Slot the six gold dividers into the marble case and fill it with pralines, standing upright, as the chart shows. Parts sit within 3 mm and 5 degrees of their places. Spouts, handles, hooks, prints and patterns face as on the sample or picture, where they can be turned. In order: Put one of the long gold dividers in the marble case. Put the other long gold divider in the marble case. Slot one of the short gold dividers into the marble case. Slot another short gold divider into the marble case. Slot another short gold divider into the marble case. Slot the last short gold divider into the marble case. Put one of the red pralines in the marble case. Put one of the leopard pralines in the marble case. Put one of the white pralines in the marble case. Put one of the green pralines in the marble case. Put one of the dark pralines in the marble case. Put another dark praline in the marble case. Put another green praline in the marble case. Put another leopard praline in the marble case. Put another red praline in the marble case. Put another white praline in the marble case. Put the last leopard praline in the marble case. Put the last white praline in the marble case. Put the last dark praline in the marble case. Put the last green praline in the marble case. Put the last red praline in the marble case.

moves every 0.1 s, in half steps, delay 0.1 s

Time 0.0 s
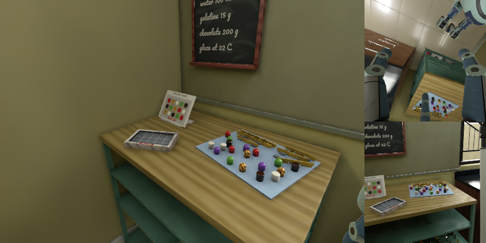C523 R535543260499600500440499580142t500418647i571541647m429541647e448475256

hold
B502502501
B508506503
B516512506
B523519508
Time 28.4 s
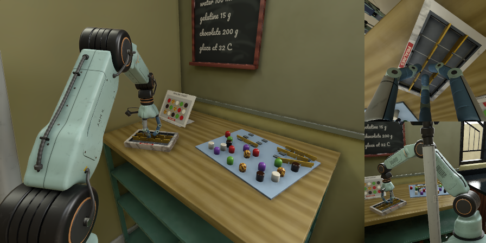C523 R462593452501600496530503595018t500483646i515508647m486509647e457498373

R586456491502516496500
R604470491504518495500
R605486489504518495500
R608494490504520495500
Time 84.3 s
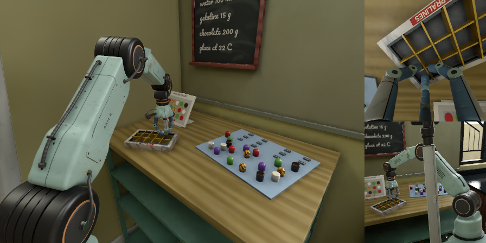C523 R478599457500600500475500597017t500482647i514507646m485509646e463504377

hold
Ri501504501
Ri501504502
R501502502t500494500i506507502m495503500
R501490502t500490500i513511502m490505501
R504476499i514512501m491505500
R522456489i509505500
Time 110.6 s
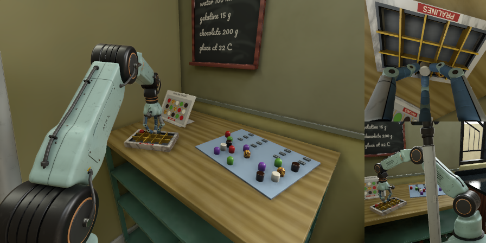C523 R464599465500600500416500555024t500479646i517509647m483509646e457508382

Rt500501500i501501500m499500500
Ri502501500m499501500
hold
Rt500499500m499501500
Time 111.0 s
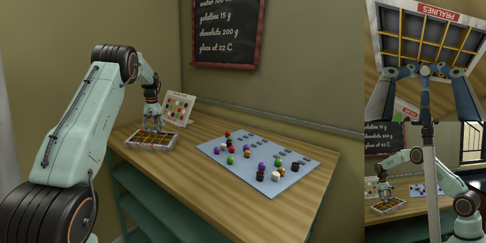C523 R464599465500600500416500555025t500479646i518510647m482510646e457508382

hold
R500498500t500493500i505503500m494503500
R500488500
R503472498
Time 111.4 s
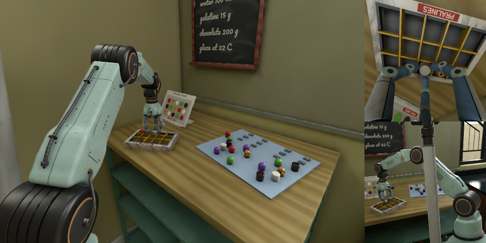C523 R464598465500600500416500555035t500473646i522513647m478513646e457508382

R520456483
R540446467i501501500
R562454449500498500500
R578470437
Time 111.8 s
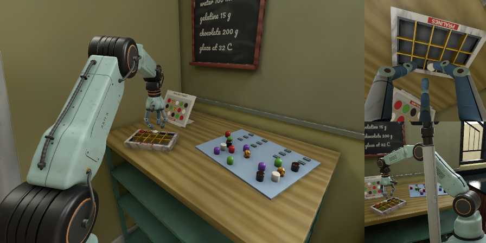C523 R470589460500600500416500555039t500472646i524514647m476514646e459504378

R586484432500498500500
R589492432500498500500
R588496431497496500500
R586498432
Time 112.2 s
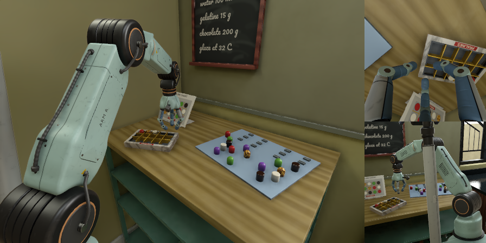C523 R492585444500600501415499553040t500472646i524514647m476514646e467494365

R585500433499498498500
R588500431499498498500
R588500431500496500500
R588502431
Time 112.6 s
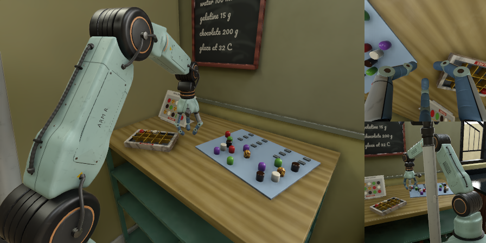C523 R511585429499600501414499551040t500472646i524514647m476514646e473491357

R588502433499498498500
R588504433499498498500
R586508432499498498500
R583514434499496498500
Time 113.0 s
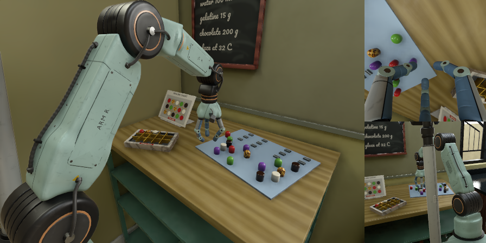C523 R531586415499600501413499549040t500472646i524514647m476514646e479491352

R579528439
R568538447
R545542466
R521538485499498498500
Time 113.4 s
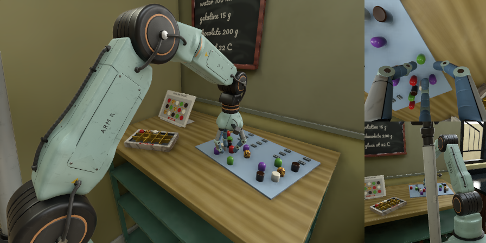C523 R544593404500600501412499548040t500472646i524514647m476514646e485493350

R505526497
R500512500
hold
R500502500
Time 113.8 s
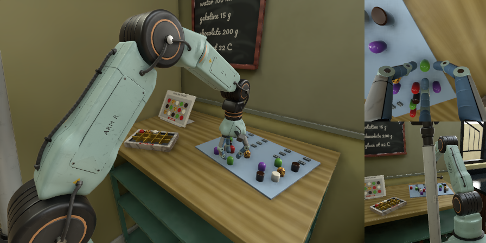C523 R546597403500600500412500547040t500472646i524514647m476514646e488495351

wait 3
R500508503t500504500i495497500m504498500
R501518504
R501520502t500504500m504498500
R500514500t500504500i495497499m504498500
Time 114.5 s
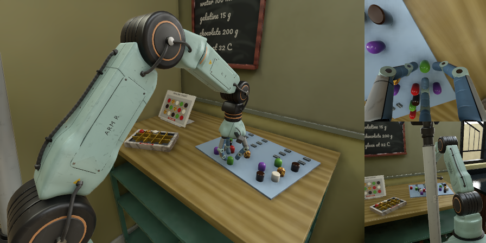C523 R546599404500600500412500547034t500475646i521512647m478512646e488496352

R500506500t500504500i495497500m504498500
Rt500504500m504498500
Rt500504500i496498500m504498500
R500500500t500504500i495497500m504498500
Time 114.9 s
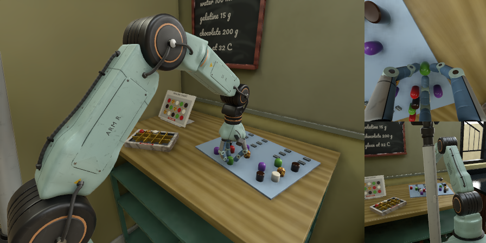C523 R546601404500600500412500547023t500480646i516509647m482510646e489496352

Rt500499500i498498500m502499500
Rt500502499i496497498m504498498
R500498500t500504498i494497496m506497497
R500486500i495498497m505497497
